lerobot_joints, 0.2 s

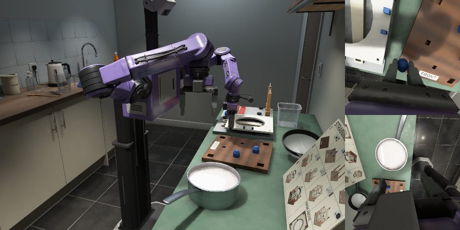R joints 154 72 50 113 66 131 -117, 410 -345 303, 0 0 -100, -96 -29 0, 94. L joints 112 41 62 117 -56 -85 -74, 428 126 95, 0 1 -100, 18 -98 -1, 28. Torso joints 765. Base. Camera 684 -1131 578, -40 86 -32, 91 42 -2
{"right_j1.pos": 154.0, "right_j2.pos": 72.2, "right_j3.pos": 49.7, "right_j4.pos": 112.6, "right_j5.pos": 66.5, "right_j6.pos": 130.6, "right_j7.pos": -117.5, "right_grip.pos": 100, "left_j1.pos": 111.8, "left_j2.pos": 40.7, "left_j3.pos": 62.4, "left_j4.pos": 116.7, "left_j5.pos": -55.8, "left_j6.pos": -85.4, "left_j7.pos": -74.2, "left_grip.pos": 30, "t1.pos": 765.1, "forward.pos": 0.0, "left.pos": 0.0, "turn_left.pos": 0.0}

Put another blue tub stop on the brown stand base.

{"right_j1.pos": 154.1, "right_j2.pos": 72.2, "right_j3.pos": 49.7, "right_j4.pos": 112.6, "right_j5.pos": 66.5, "right_j6.pos": 130.7, "right_j7.pos": -117.5, "right_grip.pos": 100, "left_j1.pos": 108.0, "left_j2.pos": 28.0, "left_j3.pos": 64.9, "left_j4.pos": 110.3, "left_j5.pos": -56.6, "left_j6.pos": -82.1, "left_j7.pos": -69.6, "left_grip.pos": 0, "t1.pos": 765.0, "forward.pos": 0.0, "left.pos": 0.0, "turn_left.pos": 0.0}
